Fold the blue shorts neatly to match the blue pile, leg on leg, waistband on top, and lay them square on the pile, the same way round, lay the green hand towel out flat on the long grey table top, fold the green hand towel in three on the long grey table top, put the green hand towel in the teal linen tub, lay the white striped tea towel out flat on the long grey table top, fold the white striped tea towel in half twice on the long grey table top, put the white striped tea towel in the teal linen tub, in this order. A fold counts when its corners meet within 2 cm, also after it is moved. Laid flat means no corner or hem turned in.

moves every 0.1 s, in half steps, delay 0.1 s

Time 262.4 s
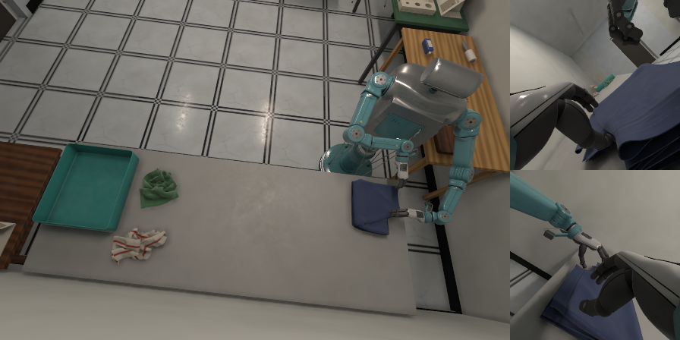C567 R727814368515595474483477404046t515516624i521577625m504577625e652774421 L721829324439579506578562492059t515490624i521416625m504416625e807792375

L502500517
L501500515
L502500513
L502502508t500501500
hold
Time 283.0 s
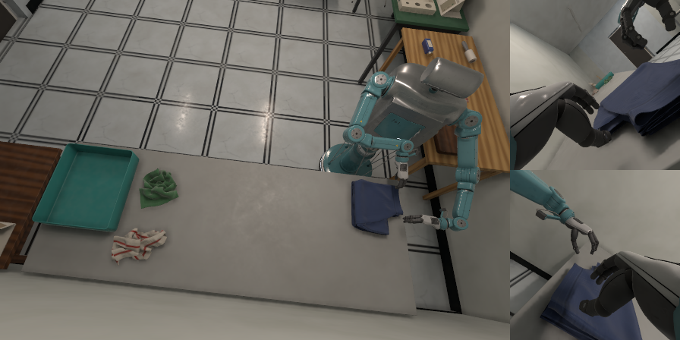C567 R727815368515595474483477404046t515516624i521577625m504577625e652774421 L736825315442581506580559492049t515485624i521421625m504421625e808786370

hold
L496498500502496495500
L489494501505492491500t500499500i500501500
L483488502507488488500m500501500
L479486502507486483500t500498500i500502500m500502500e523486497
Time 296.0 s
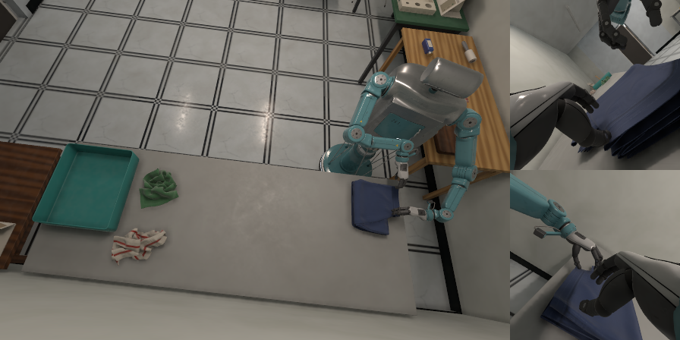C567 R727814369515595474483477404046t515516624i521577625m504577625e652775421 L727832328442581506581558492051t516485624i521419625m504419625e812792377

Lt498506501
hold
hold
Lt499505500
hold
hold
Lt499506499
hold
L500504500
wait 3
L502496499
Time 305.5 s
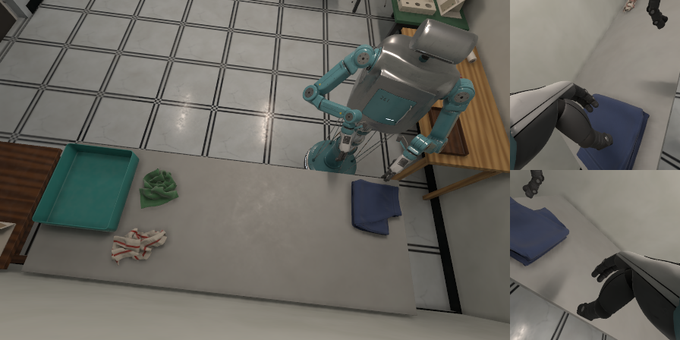C567 R634791401500600500479500402060t515510624i522584625m504584625e600768480 L695790374500600500559500581059t515490625i522416625m504416625e770780415

B512448508
B512446508
B512444509
B513441509
B514439510
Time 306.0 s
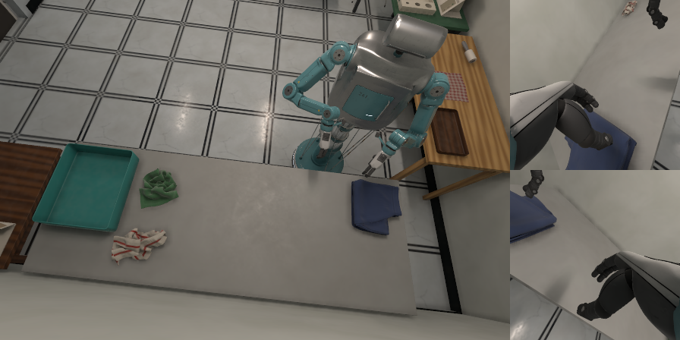C567 R610791405500600500482500402060t515510624i522584625m504584625e571768483 L672790379500600500556500583059t515490625i522416625m504416625e743780423

B514437510
B514436510
B515434510
B515432511
B516430511
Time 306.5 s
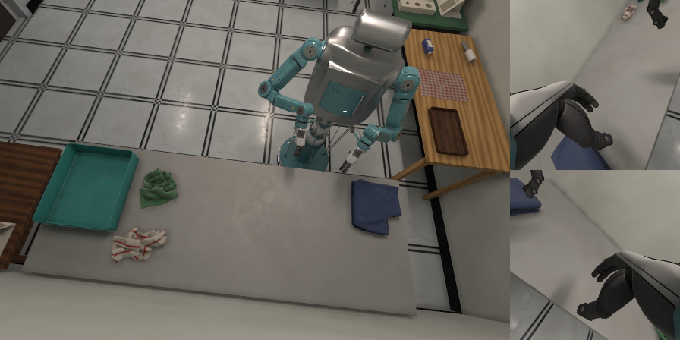C567 R578791408500600500486500401060t515510624i522584625m504584625e536768485 L641790385500600500553500585059t515490625i522416625m504416625e711780431

B516429511
B516429511
B516428511
B516427511
B517426512
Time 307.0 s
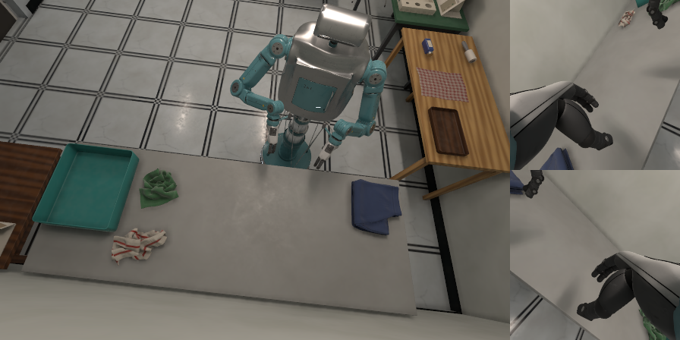C567 R538791410500600500490500400060t515510624i522584625m504584625e497768485 L603790390500600500549500587059t515490625i522416625m504416625e674780439

B517426512
B517426512
B516426511
B516426511
B517426512
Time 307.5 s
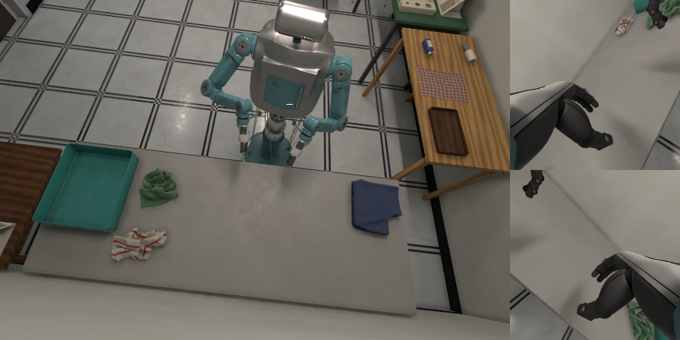C567 R504791411500600500494500400060t515510624i522584625m504584625e457768484 L569790393500600500546500589059t515490625i522416625m504416625e635780445

B517426512
B516427511
B516428511
B516429511
B516430511
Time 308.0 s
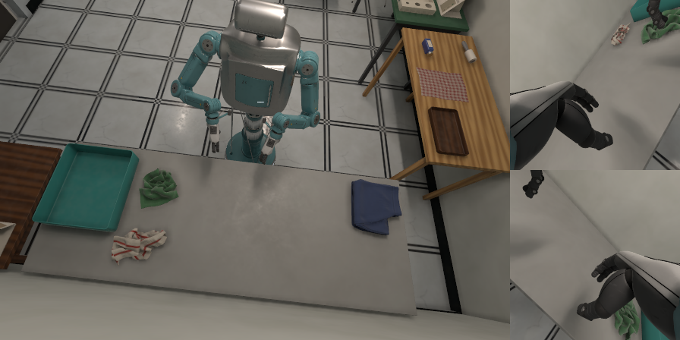C567 R463791410500600500499500400060t515510624i522584625m504584625e416768481 L529790395500600500541500591059t515490625i522416625m504416625e596780450

B516431511
B515432511
B514434510
B514436510
B514438510
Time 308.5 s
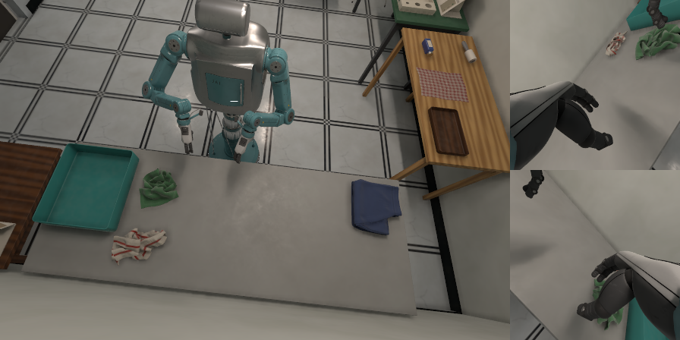C567 R429791408500600500503500400060t515510624i522584625m504584625e379768477 L496790396500600500538500593059t515490625i522416625m504416625e560780453

B514440510
B513442509
B512444508
B512447508
B511450508
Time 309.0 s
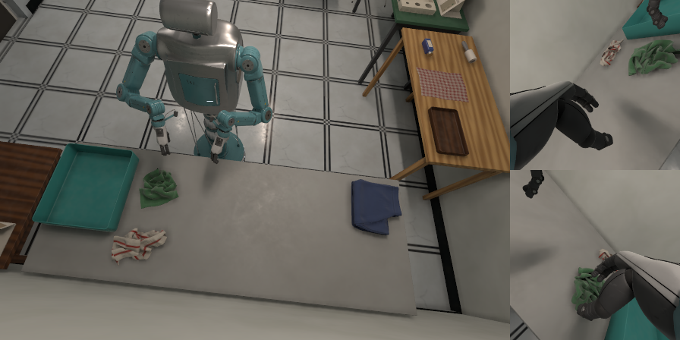C567 R400791404500600500507500400060t515510624i522584625m504584625e346768471 L466790395500600500534500594059t515490625i522416625m504416625e528780454

B511452508
B510455507
B509458507
B508461506
B508463506
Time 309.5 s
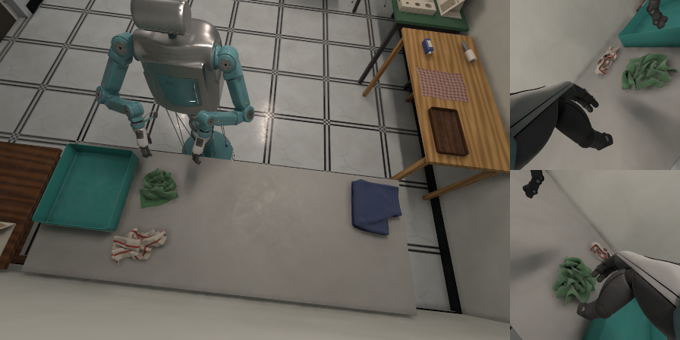C567 R379791401500600500509500400060t515510624i522584625m504584625e321768466 L446790393500600500532500595059t515490625i522416625m504416625e503780455

B507466505
B507470505
B506474504
B505477503
B504480503
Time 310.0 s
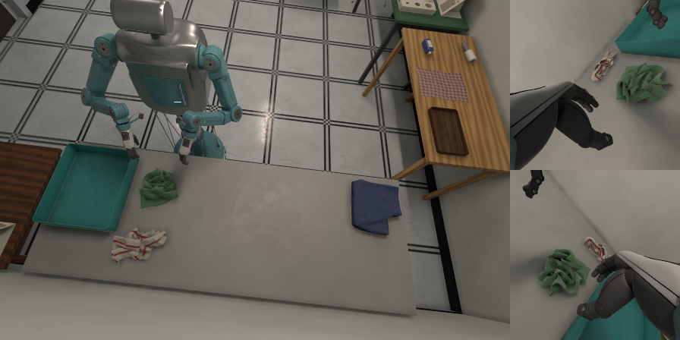C567 R363791399500600500511500401060t515510624i522584625m504584625e304768463 L430790392500600500530500595059t515490625i522416625m504416625e486780454

B504484503
B503487502
B502491501
B501494501
hold
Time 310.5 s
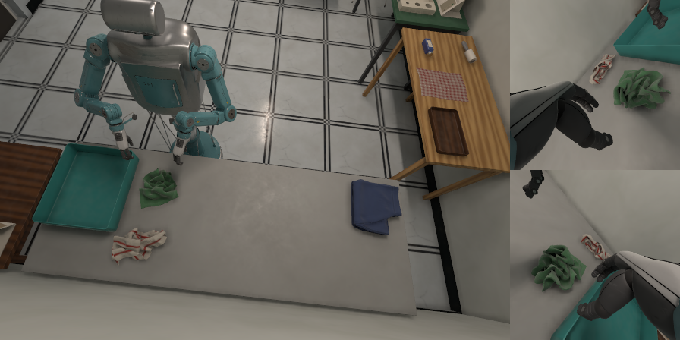C567 R355791397500600500512500401060t515510624i522584625m504584625e296768461 L422790391500600500529500596059t515490625i522416625m504416625e478780454

hold
hold
hold
hold
B501500500
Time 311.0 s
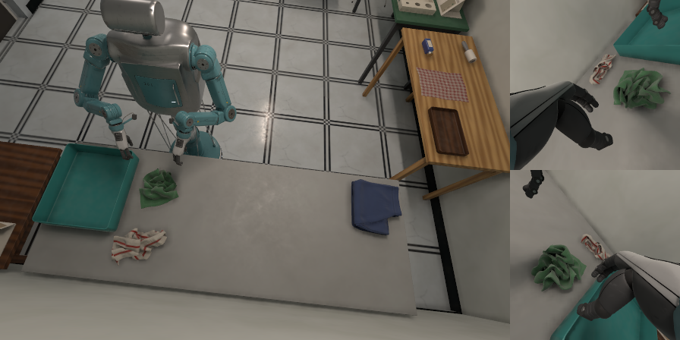C567 R355791397500600500512500401060t515510624i522584625m504584625e295768461 L422790391500600500529500596059t515490625i522416625m504416625e477780454

B509502500
B523505500
B538508499
B548510499
B551510499
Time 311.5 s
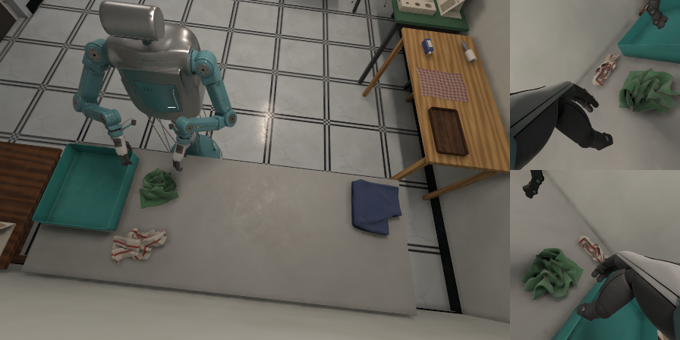C567 R356791386500600500512500401060t515510624i522584625m504584625e296768452 L423790380500600500529500596059t515490625i522416625m504416625e478780445

B545509499
B533507499
B518504500
hold
hold
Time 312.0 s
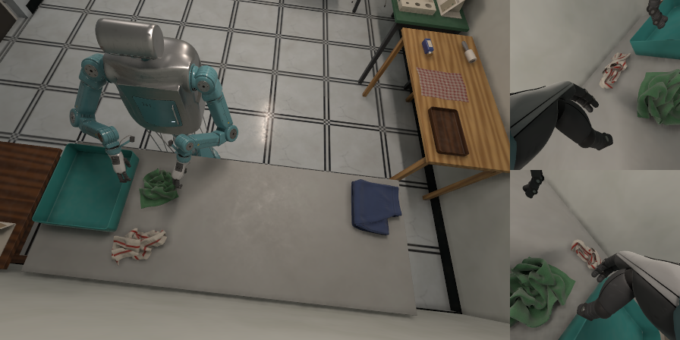C567 R358791366500600500512500401060t515510624i522584625m504584625e298768431 L425791360500600500530500596059t515490625i522416625m504416625e481780424

hold
hold
hold
hold
hold
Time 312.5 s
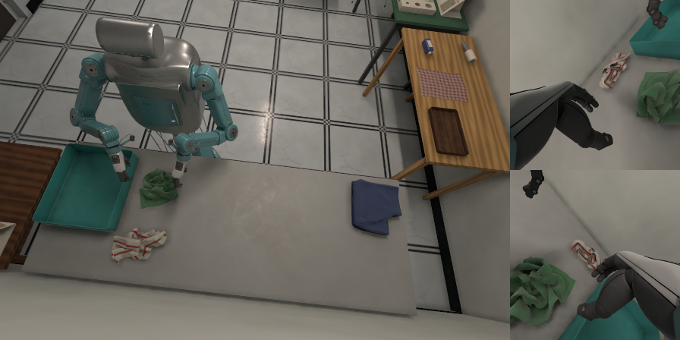C567 R358791368500600500512500401060t515510624i522584625m504584625e298768431 L425791361500600500530500596059t515490625i522416625m504416625e480780424

R503506488500498500500i499499500m500499500 L500500500
R505514471t500502500i499498500m500498500 L500502496
R508520459500496500500t500505500i500497500m500499500 L499504494500502500500
R510526451500494500500t500503500m500498500 L500504496500504500500t500499500
R511532443500494500500t500503500i500498500 L502508496500504500500i500501500m500501500
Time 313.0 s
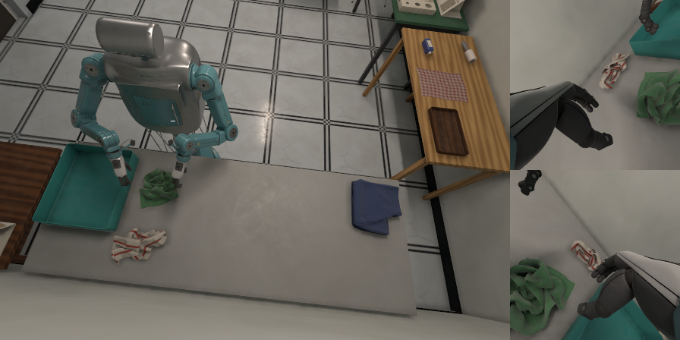C567 R359794361500600500514500401055t515512624i521582625m504583625e300768429 L425791361500600500531500595059t515490625i522416625m504416625e480780424

R511540439498494500500t500506500i500496500m500497500 L501510492500504500500i499500500m501500500
R511546441498492500500t500499500i500499500m501500500 L501514490500506500500t500496500i499503500m500502500
R511550443498492500500t500503500i500497500m500498500 L501516490500508500500t500498500i500502500m500502500
R509554447500494500500t500501500m500498500 L501520492500508500500t500497500m500501500
R510560455500496500500i500499500m500499500 L501520492500508500500t500495500i500503500m500502500
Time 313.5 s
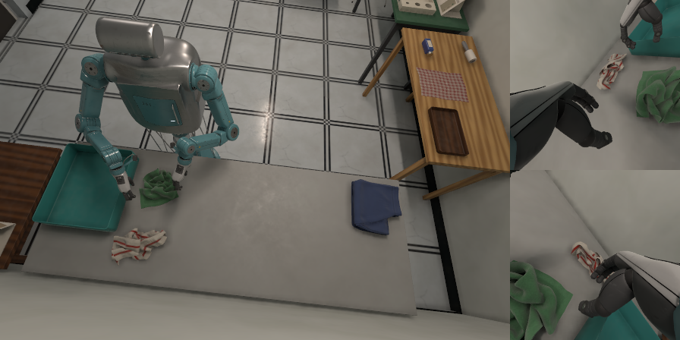C567 R362806346500600500520500402049t515515624i521579625m504581625e307769423 L425794359500600500536500593054t515487625i521418625m504418625e482779424

R507564463498496500500t500506500i500496500m500498500 L503524490500508500500t500499500i500501500m500501500
R505570471t500502500i500497500m500495500 L503526488500510500500t500496500i500504500m500502500
R503574484t500502500m500498500 L503530486500512500500t500501500i500501500m500502500
R501574494i500499500m500498500 L503532486498512500500t500497500i500502500m500501500
R500570500t500501500i500499500 L503532488498510500500t500494499i500504499m500502499
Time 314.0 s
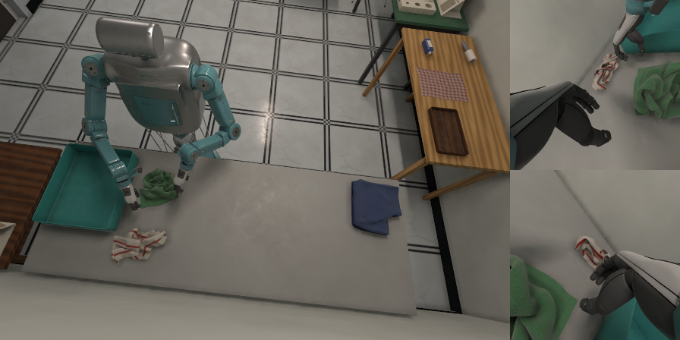C567 R363824338500600500522500403042t515519624i521575625m504577625e314771420 L426801355500600500544500590049t515484625i521422626m504420625e484779425

R500562502500498498500t500505499i500496499m500498499 L503530490500510500500t500500499i500501500m500501500
R500550502t500499500i500499500m500498500 L503526492500508500500t500497500i500503500m500502500
R500538500t500498500i500501500m500499500 L503520494500506500500t500502500i500499500m500502500
R500522500 L502512498500504500500m500502500
Rt500499500 Lt500502500i500499500
